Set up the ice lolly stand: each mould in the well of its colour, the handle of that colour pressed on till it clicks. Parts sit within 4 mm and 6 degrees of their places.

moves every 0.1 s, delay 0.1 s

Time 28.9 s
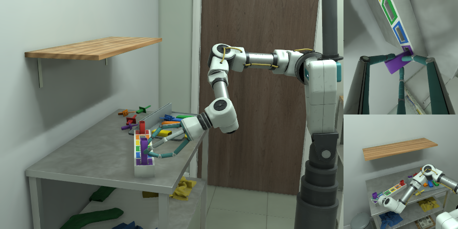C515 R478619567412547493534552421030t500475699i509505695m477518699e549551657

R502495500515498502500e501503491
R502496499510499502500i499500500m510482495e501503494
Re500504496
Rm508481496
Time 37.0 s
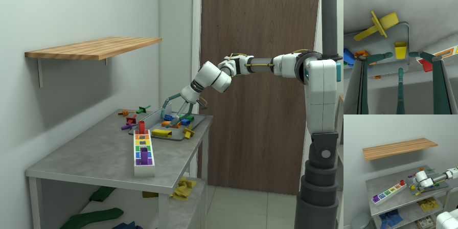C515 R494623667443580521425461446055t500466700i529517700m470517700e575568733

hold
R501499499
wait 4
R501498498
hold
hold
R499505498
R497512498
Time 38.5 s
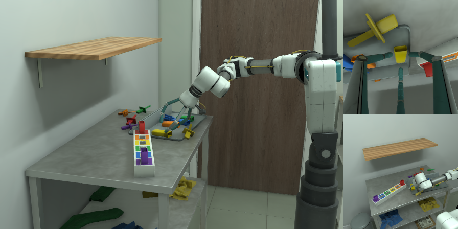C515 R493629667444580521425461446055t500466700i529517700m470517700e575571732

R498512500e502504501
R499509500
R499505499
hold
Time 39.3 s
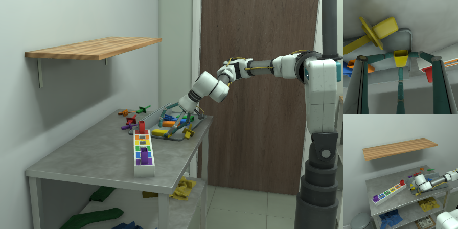C515 R492633667444580521425461446051t500468700i528516700m472516700e575573732

Rt500506498i492495498m507496498
Rt500510497i486491496m511493496
Rt500512497i485489496m513492496
R501497499i488488496
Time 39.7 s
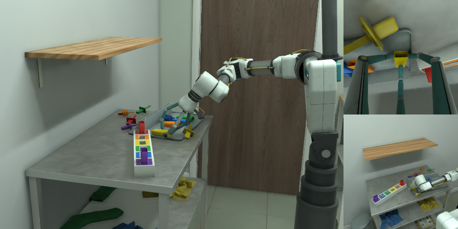C515 R492634667444580521425461446037t500472699i522517699m484509697e575573732

R502494499t500513497i489485496m505497499
R503489498i489484496
R504482497i489483496
R505477497
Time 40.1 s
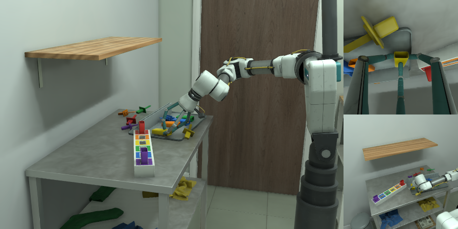C515 R492632667444580521425461446031t500473698i521517699m491505695e575573732

R505475497
R505478497t500512498i490482495
R504483498
hold
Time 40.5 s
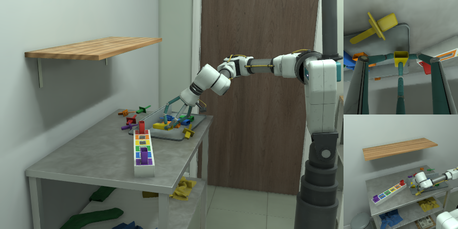C515 R493625666443580521425461446031t500472699i522516699m491505695e575570732

hold
hold
hold
R502492497502497499500
R504485495505492498500i490482495
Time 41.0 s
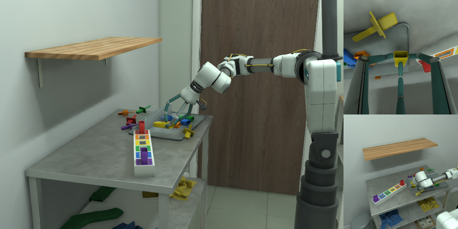C515 R494624666444580521425461446031t500472699i522516699m491505695e575569732

R505481493511483495500e499479501
R505481491517474493500e498474500
R504482488523465492500e497471498
R503484485527458491500e498471499
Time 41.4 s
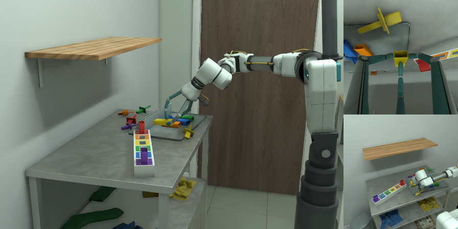C515 R495619665444580521432470433031t500472699i523515699m491505695e575564732

R502485482529454491500e498471498
R501485480531452492500e497471495
R500486477532451493500e496471493
R498486474533450494500
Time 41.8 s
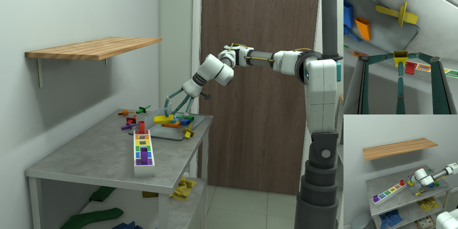C515 R495615660442580518470499405031t500472699i523515699m491505695e573555731

R496487471533451496500
R494488469533451497500
R492489467534452498500t499513497i490482495
R490490465535452500500e490472479
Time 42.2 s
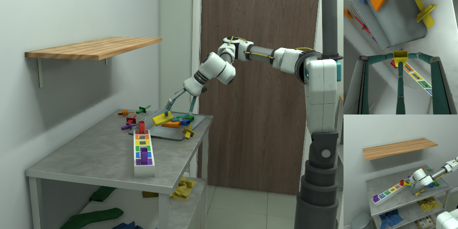C515 R494611652438577513522533408031t500472699i523515699m491505695e571546727

R488491464535453501500e490473478
R486492463536453502500
R484494463537454502500
R483495463538455503500
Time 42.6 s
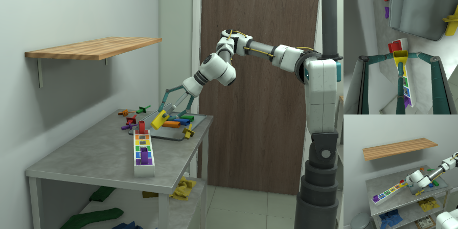C515 R490608641432573508560561448032t500472699i525514699m491505695e567538719

R481496464539456503500
R481497465540457504500
R480499467541457503500e492474464
R481501470542458503500e494472463
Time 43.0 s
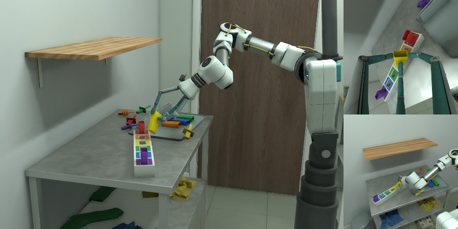C515 R484607631428569504569572501032t500472699i525514699m491505695e563530709

R482501475540461502500
R484502479537465502500
R486502483533470501500
R489503487528475500500
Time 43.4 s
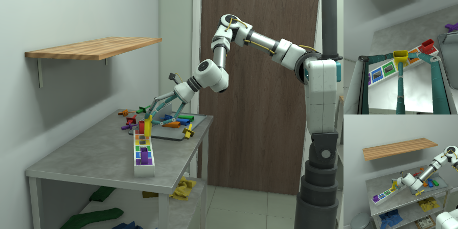C515 R477607621424565501551558564032t500472699i525514699m491505695e562521698

R490504490522480500500
R493506492517485499500
R495505495
hold
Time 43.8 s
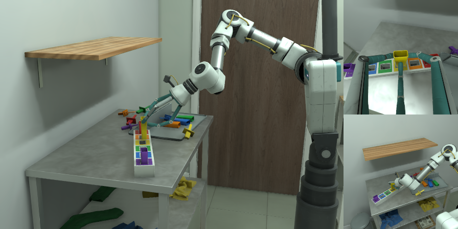C515 R474609617424565500532537587032t500472699i525514699m491505695e562517690

hold
hold
hold
R500504499498501501500
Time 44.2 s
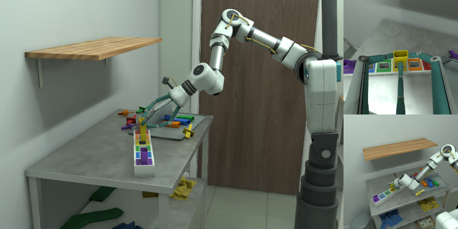C515 R473610617425566500529533590032t500472699i525514699m491505695e561516689

R500509499496502502500
R500515499495502502500
R500517499
R500518499
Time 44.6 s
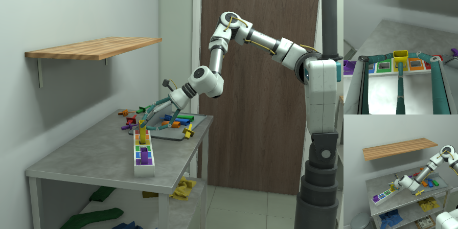C515 R473613617424565499530537588032t500472699i525514699m491505695e560519690

R500518499
R501519499e491525506
R501517499e491528507
R501515499e493525507
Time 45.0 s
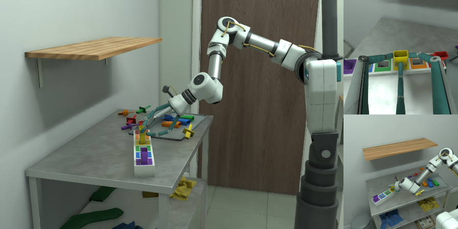C515 R472619617423564499530538588032t500472699i525514699m491505695e558525691

R501511499e494518502
R501506498e497511502
R501503498
hold
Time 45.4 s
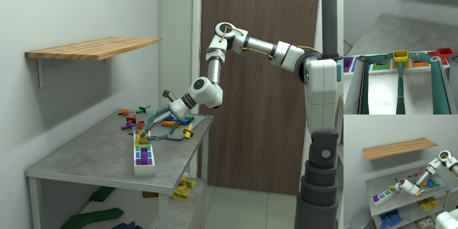C515 R473623617423564499530538588032t500472699i525514699m491505695e556531692

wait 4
R501500500
hold
hold
hold
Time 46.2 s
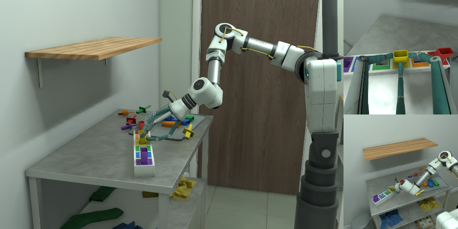C515 R473623617423564498530538588032t500472699i525514699m491505695e556531693

hold
R500499499t500507499i494492498
R500498499t500501500i499500500
Rt500499500i501500500m499501500
Rt500498500i501500500m498501500
Rt500498500i502500500m497501500
Rt500498500i502501500m497502501
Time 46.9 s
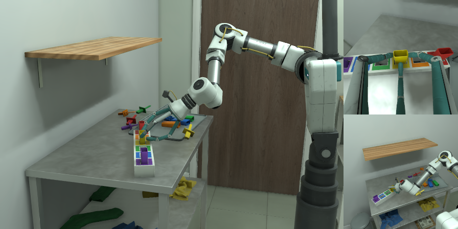C515 R472623617423564498530538588036t500469700i527515700m490506695e556531693

R501496498t500496500i504502500m489506503
R502493499t500497500i502501500m486508503
R504485499t500499500i499500500m488507503
R508476501500501500500t500499500i500501500m491505502
